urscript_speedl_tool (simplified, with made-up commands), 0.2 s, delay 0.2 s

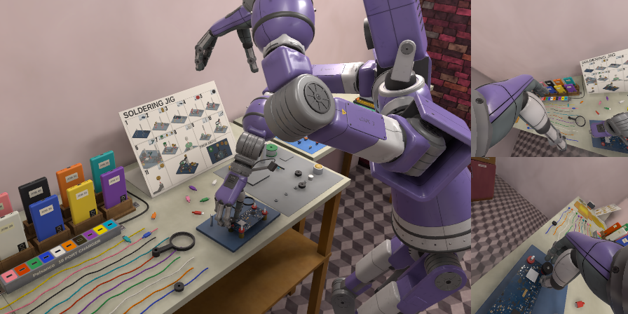R 9 824 1005, 0 100 0, -59 0 -81, 34, tips 15 23 124, 23 70 125, 6 72 125, -10 40 66. L -7 336 948, 0 100 0, 98 0 -19, 96, tips 15 12 123, 21 -106 124, 4 -106 125, -13 -107 122. Base. Camera 877, 1 52 85, 100 -3 0

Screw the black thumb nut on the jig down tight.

right: speedl(in_tool([-0.006, -0.001, 0.000, 0.01, -0.01, -1.18]), a=5)
right: rq_move(177)
right: set_thumb([-0.004, -0.022, 0.006])
right: set_index([0.000, 0.010, 0.005])
right: set_middle([0.000, 0.005, 0.005])
right: set_ring([0.000, -0.001, 0.005])
left: speedl(in_tool([0.000, 0.000, 0.000, 0.00, 0.00, 0.00]), a=5)
left: rq_move(0)
left: set_thumb([0.000, 0.000, 0.000])
left: set_index([0.000, 0.000, 0.000])
left: set_middle([0.000, 0.000, 0.000])
left: set_ring([0.000, 0.000, 0.000])
set_base([0.000, 0.000, 0.00])
